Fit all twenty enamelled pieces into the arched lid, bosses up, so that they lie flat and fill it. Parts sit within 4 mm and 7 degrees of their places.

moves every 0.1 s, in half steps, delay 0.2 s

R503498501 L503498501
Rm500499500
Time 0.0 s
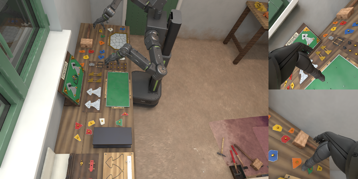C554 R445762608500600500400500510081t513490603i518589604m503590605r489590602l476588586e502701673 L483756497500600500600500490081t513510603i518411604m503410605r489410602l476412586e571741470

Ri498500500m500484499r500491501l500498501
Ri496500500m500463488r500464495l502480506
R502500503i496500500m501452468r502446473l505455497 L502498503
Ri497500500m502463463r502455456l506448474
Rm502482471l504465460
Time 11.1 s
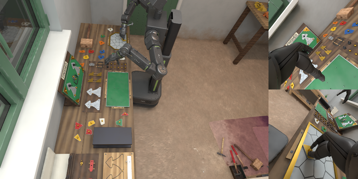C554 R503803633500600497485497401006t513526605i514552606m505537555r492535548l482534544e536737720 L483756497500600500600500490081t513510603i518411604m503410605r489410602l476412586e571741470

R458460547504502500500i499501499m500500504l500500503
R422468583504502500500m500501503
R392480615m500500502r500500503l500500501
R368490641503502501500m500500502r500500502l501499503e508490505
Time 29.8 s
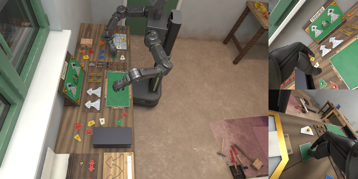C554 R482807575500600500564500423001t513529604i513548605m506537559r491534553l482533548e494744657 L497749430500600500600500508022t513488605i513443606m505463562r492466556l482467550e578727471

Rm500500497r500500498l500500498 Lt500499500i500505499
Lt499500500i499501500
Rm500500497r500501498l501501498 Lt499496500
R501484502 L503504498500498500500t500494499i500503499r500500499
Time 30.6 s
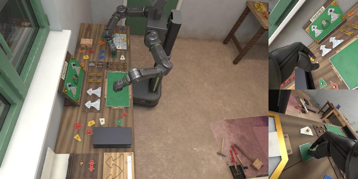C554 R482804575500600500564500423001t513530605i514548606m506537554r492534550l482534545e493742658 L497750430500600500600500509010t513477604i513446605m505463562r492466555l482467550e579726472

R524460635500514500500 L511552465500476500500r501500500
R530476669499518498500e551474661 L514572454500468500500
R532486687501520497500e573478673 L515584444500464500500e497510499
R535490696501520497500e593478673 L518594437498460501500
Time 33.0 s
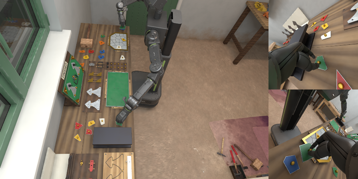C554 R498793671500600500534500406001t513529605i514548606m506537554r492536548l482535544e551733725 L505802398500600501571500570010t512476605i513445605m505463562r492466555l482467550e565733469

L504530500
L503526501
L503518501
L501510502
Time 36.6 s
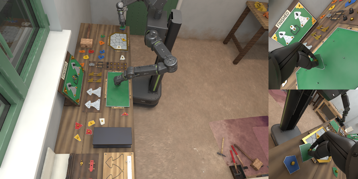C554 R498793671500600500534500406001t514529605i514548606m506537554r492536548l482535544e551733725 L494792486500600499598500478001t513471605i513452606m505463554r492465548l482465543e586723474

L480500706503566501500e390526473
Rt500509497 L480500706503566498500e367534473
L480500706503566498500e343542481
L479498705503568501500
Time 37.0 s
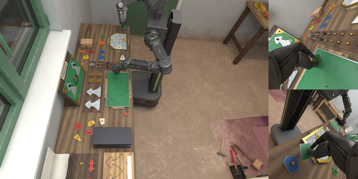C554 R498793671500600500534500406001t515529605i514548606m506537554r492536548l482535544e551733725 L491792514500600499587500450001t513471605i513452606m505463554r492465548l482465543e572727470

L479498705503568501500
L479498705503566501500
L480498706503566501500e281546568
L480500706503566501500e283542597
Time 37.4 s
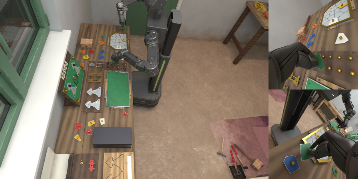C554 R498793671500600500534500406001t515529605i514548606m506537554r492536548l482535544e551733725 L487792548500600499560499420001t513471605i513452606m505463554r492465548l482465543e543734471

L480498706503566501500e292534624
L481498704500566500500e309528644
L483500691500562500500e338524653
L485506668501554502500e373520645
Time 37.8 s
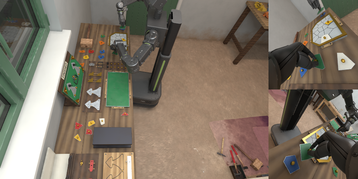C554 R498793671500600500534500406001t515529605i514548606m506537554r492536548l482535544e551733725 L483792576500600500534500406001t513471605i513452606m505463554r492465548l482465543e511740487

Rt499509497i501490496 L492524625503540501500
L496542582503526501500
L500552542
L501552518
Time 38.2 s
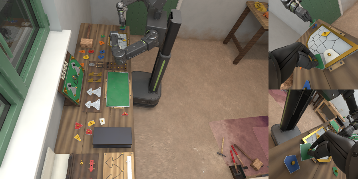C554 R498793671500600500534500406001t514529605i514548606m506537554r492536548l482535544e551733725 L481794601500600499507499400001t513471605i513452606m505463554r492465548l482465543e494743506

L500536504
L503520501
L502508499
hold
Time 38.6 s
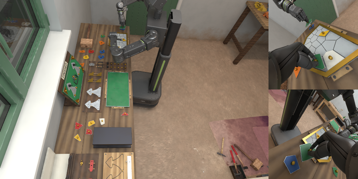C554 R498793671500600500534500406001t513529605i513547606m506537554r492536548l482535544e551733725 L481801604500600500503500400001t513471605i513452606m505463554r492465548l482465543e494747509

hold
hold
hold
hold
L501500497
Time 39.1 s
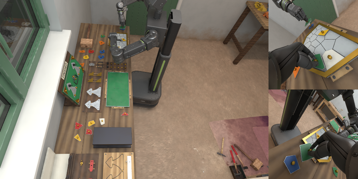C554 R498793671500600500534500406001t513529605i513547606m506537554r492536548l482535544e551733725 L481802604500600500503500400001t513471605i513452606m505463554r492465548l482465543e494747509

L501500495
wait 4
L502500499498504501500
L499500498497506499500
L499502498
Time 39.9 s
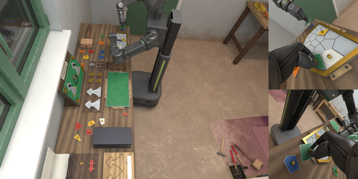C554 R498793671500600500534500406001t513529605i513547606m506537554r492536548l482535544e551733725 L481802604500600500503500400001t513471605i513452606m505463554r492465548l482465543e494747509

L499504498499504498500
L502506499
L503508498
L502508496
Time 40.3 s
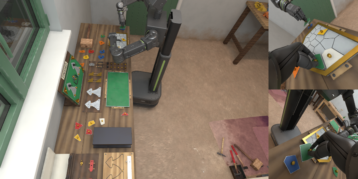C554 R498793671500600500534500406001t513529605i513547606m506537554r492536548l482535544e551733725 L480803604501600499500499400001t513471605i513452606m505463554r492465548l482465543e493747509

L504506495
hold
L502500496
hold
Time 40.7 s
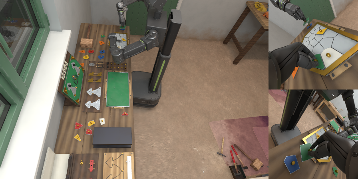C554 R498793671500600500534500406001t513529605i513547606m506537554r492536548l482535544e551733725 L480804603501600499500499400001t513471605i513452606m505463554r492465548l482465543e494748509

hold
L501500497t501495499i501504499
L501502497500502500500t499500500i500501500
Lt500501500i500499500
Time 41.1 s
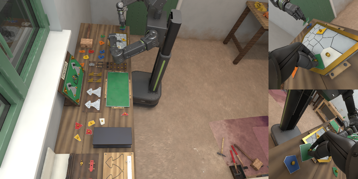C554 R498793671500600500534500406001t513529605i513547606m506537554r492536548l482535544e551733725 L480804603501600499500499400002t513471605i513451606m505463554r492465548l482465543e494748509

Lt500502500i500499500
Lt500502500i500498500
L502496499t500503500i499497500
L502486499t500504499i499494499m500501502r500501502l500500501
L498472497501496502500i499496499m500501504r500502503l500502504
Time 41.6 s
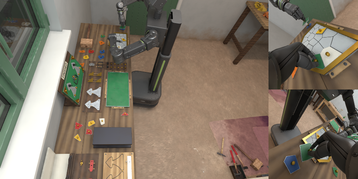C554 R498793671500600500534500406001t513529605i513547606m506537554r492536548l482535544e551733725 L480804603501600499499499400005t512474605i513449606m505463554r492465548l482465543e494748509

L479462489501486502500r500501505l500501503
L454458479501470502500t500501500
L417468464501450502500m500500502r500500503l501501502e508476479
L383480450501430502500m500500502l501501503
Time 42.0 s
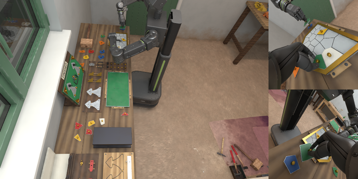C554 R498793671500600500534500406001t513529605i513547606m506537554r492536548l482535544e551733725 L478800602500600499505499400010t512477604i512445605m505464557r492466553l482466547e494746508

L356490440501414502500r500500502
L343496434501406502500m500500502
L337498433501402502500m500500502l500500501
L336500431501404502500
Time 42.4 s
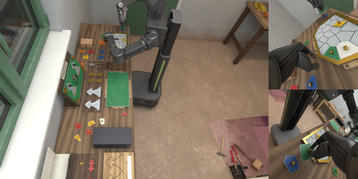C554 R498793671500600500534500406001t513529605i513547606m506537554r492536548l482535544e551733725 L461797596501600500538499408010t512477604i512444605m505464559r492466555l482467549e495744505

L347500436499410503500m500500502e481498530
L365506444499420503500
L400524458499438503500m500499501
Rt499510497 L434544472499460503500m500499501
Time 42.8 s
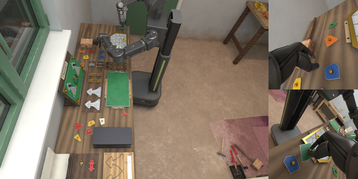C554 R498793671500600500534500406001t513529605i513547606m506537554r492536548l482535544e551733725 L433797585501600500581499441010t512477604i512444605m505464561r492466555l482467550e493744508

L467554485499478503500
L487554494
L496538498
hold
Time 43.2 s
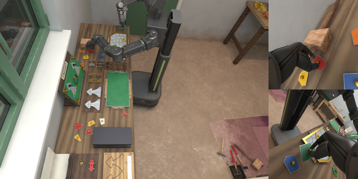C554 R498793671500600500534500406001t512529605i513548606m506537554r492536548l482535544e551733725 L425803581500600500590500456010t512477604i512444605m506464562r492466555l482467550e492747512

hold
hold
L503500498
Rt502510497
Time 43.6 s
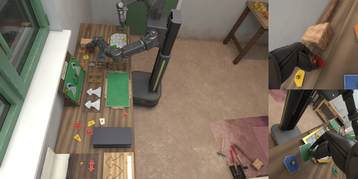C554 R498793671500600500534500406001t511529605i513548606m506537554r492536548l482535544e551733725 L425807581500600500590500457010t512477604i512444605m506464562r492466555l482467550e492749513

hold
L502500496
L501500495
hold
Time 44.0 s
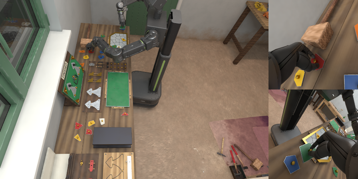C554 R498793671500600500534500406001t512529605i513548606m506537554r492536548l482535544e551733725 L425807581500600500590500457010t512477604i512444605m506464562r492466555l482467550e492749513

hold
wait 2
Lt500495500i500504500
hold
Li500504500
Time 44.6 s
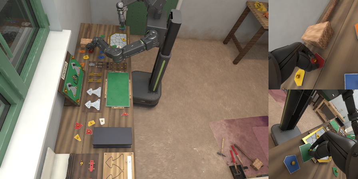C554 R498793671500600500534500406001t512529605i513548606m506537554r492536548l482535544e551733725 L425807581500600500590500457010t512477604i512445605m506464562r492466555l482467550e492749512

Lt500496500i500505500
Lt500496500
Lt500496500i501505500
Rt503510497i502491497 Lt500498499i500503499
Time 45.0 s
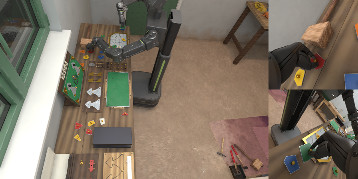C554 R498793671500600500534500406001t512529605i513548606m506537554r492536548l482535544e551733725 L425807581500600500590500457003t512472605i513449606m505463562r492466555l482467550e492749512

Lt501493497i501507497m500500498r500500498l500500499
L503490498i501507497m500500497l501500498
L504472500t501491498i501508498r500500497
L514452501m500500497l501500498
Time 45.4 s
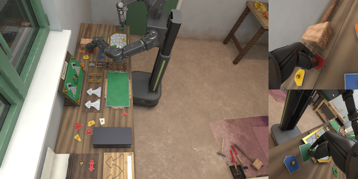C554 R498793671500600500534500406001t513529605i514548606m506537554r492536548l482535544e551733725 L425807581500600500590500457001t512471604i513451605m506463561r492466554l482467549e492749512

L528438504500502500500t501492498m500500497r500500498l500500498
L555440513500514500500r500500498l500500498
L589458530500534500500e514478468
L621478548499558498500m500500497r500500498l500499498e515484470
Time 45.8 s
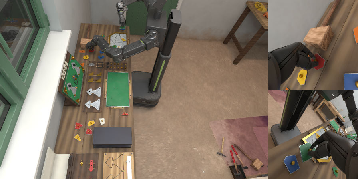C554 R498793671500600500534500406001t513529605i514548606m506537554r492536548l482535544e551733725 L427801581499600500590501456001t513470605i513451606m506463558r492466552l483467547e493746510

L646492570499582498500e512488477
L658498582499600498500e503496493
L659500593502610499500r500499499l500499499e494496509
L657498596502614499500
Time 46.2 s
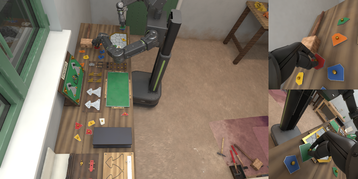C554 R498793671500600500534500406001t513529605i514548606m506537554r492536548l482535544e551733725 L448797591499600499568500427001t513470604i513451606m506463555r492466550l482466545e495744506

L655498597502616499500
L648498593502612499500
L636500586502604499500r499499499
L610506569501584497500
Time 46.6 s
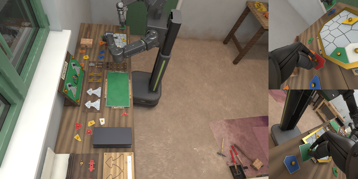C554 R498793671500600500534500406001t513529605i514548606m506537554r492536548l482535544e551733725 L471797605499600499514499401001t513470604i513451606m506463555r492465549l482466544e492744511

L578516548501560497500
L547524527502536499500
L523528512
L511522503
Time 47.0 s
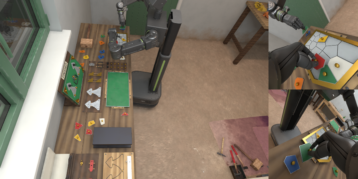C554 R498793671500600500534500406001t513529605i514548606m506537554r492536548l482535544e551733725 L485799614500600499477499403001t513470604i513451606m506463555r491464548l482466544e488746520

L504514500
hold
hold
hold
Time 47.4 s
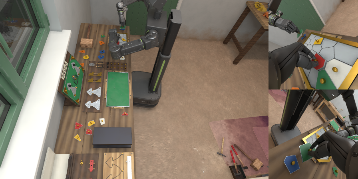C554 R498793671500600500534500406001t513529605i514548606m506537554r492536548l482535544e551733725 L486802615500600500474500404001t513470604i513451606m506463555r491464548l482466544e488748521

hold
L501500497505508497500
L499500498509514495500
L499502498509514495500
L499504498
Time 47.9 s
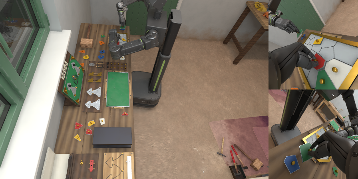C554 R498793671500600500534500406001t513529605i514548606m506537554r492536548l482535544e551733725 L486802615501600502471502404001t513470604i513451606m506463555r491464548l482466544e489749521

L502506499
L503506498
L502506496
L502506496
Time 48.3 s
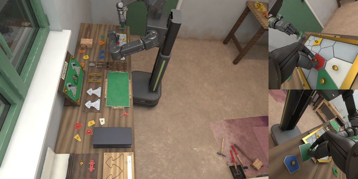C554 R498793671500600500534500406001t513529605i514548606m506537554r492536548l482535544e551733725 L486803615502600504467504406001t513470604i513451606m506463555r491464548l482466544e489751521

hold
L501502497
hold
hold
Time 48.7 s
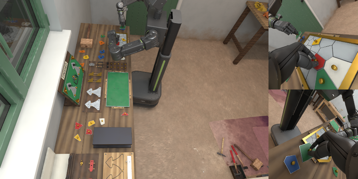C554 R498793671500600500534500406001t513529605i514548606m506537554r492536548l482535544e551733725 L486804615502600504467504406001t513470604i513451606m506463555r491464548l482466544e489751520

hold
L501500497501502502500t500497499i501505499
Lt500501500i500501500
Li500499500
Lt500501500i500498500
Lt500502500i499497500
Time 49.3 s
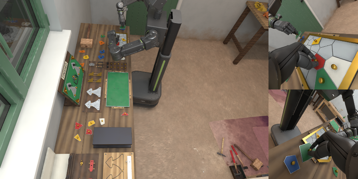C554 R498793671500600500534500406001t513529605i514548606m506537554r492536548l482535544e551733725 L486804615502600504466505406003t513472605i513450606m506463555r491464548l482466544e489751520

L502496499t500503500i499497500
L502480499t500504500i499495500m500500502r500501502l500501502e494480501
Rt503510497i500491497 L497460495498496501500i500497499m500500503r500502503l500502503e493470497
L476438487496480500500m500500503r500502503l501502503
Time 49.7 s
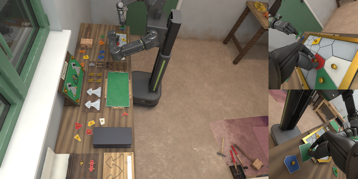C554 R498793671500600500534500406001t513529605i514548606m506537554r492536548l482535544e551733725 L486804615502600504466505406007t512474605i513447606m506463555r491465549l482466544e489751520

L446428472494458501500r501502503l501501502
L401440453494424501500m500500502
L359462434494396501500r500500502l500500502
Rt500510497 L328482422496374500500m500500502
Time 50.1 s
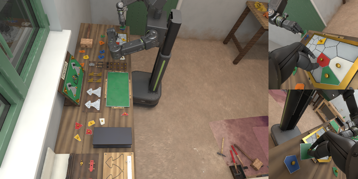C554 R498793671500600500534500406001t515529605i513548606m506537554r492536548l482535544e551733725 L479794612501600502484502401009t512476605i513445605m506463558r492467553l482468547e489744517

L312492413498362501500r500500501
L302496410500354500500m500500502r500500501l500500501e502486492
L298498407501352502500e492492514
L298498407499352503500m499500502r500499501e479498543
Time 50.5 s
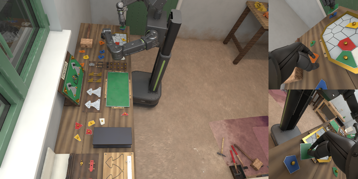C554 R498793671500600500534500406001t515529605i513548606m506537554r492536548l482535544e551733725 L452792600501600500550499414010t512476605i513445605m506463560r492467554l482468549e491740511

Rt499509497 L301500408498354504500e470502570
L315510416498362504500m500500502r500499501e464506595
L337524424498378504500m500500501
L381548443499408505500
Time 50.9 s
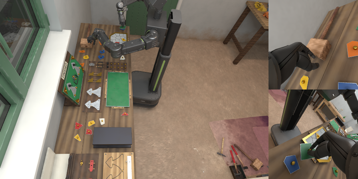C554 R498793671500600500534500406001t514529605i513548606m506537554r492536548l482535544e551733725 L417793585502600500598498482009t512476605i513445605m505464562r492466555l482468550e487740519

L425572461498440504500
L464578480498468504500
L487572489
L497548495
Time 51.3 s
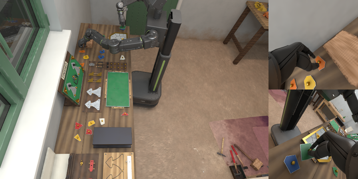C554 R498793671500600500534500406001t514529605i513548606m506537554r492536548l482535544e551733725 L405801579501600500599499514009t512476605i513445605m505464562r492466555l482468550e485744532

hold
hold
hold
hold
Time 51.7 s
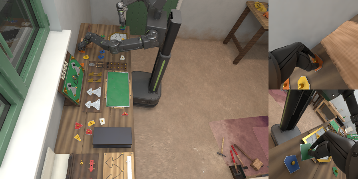C554 R498793671500600500534500406001t514529605i513548606m506537554r492536548l482535544e551733725 L404807579500600500599500516009t512476605i513445605m505464562r492466555l482468550e485748535

hold
Rt499509498i502490497 Lt500495500i500504500
L503500498
Lt500495500i500505500
Lt500495500i500505500
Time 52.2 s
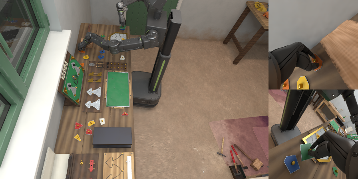C554 R498793671500600500534500406001t513529605i514548606m506537554r492536548l482535544e551733725 L404807579500600500599500516005t513473605i513447605m505464562r492466555l482468550e485748535

Lt500495500i501505500
Lt500495500i500501500
Lt500496498i501505498
Lt500492497i501508497m500500497r500500498l500499498
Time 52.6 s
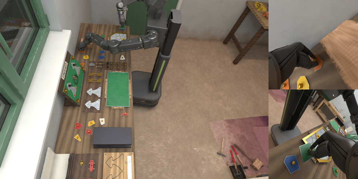C554 R498793671500600500534500406001t512529605i514548606m506537554r492536548l482535544e551733725 L404807579500600500599500516001t513470605i513449606m505463562r492466555l482468550e485748535

L501488497t500494497l501500498
L503468498t501496499i501504499r500500497
L516438507502506499500m500500497l500499498e500464477
Rt502510497 L539406518502516499500t501496499r500500498l500499499
L576394540500534500500l500499499
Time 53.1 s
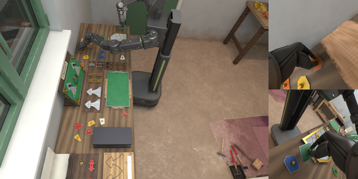C554 R498793671500600500534500406001t512529605i514548606m506537554r492536548l482535544e551733725 L404804579500600500599500516001t513470605i514450605m505463559r492466553l482467547e485746533

L617404562500554500500
L652430581500570500500
L675458592500580500500t500494498i500506498m500500499r500499499l500500499e517482443
L687480599500586500500t501493498i501507498e515490456
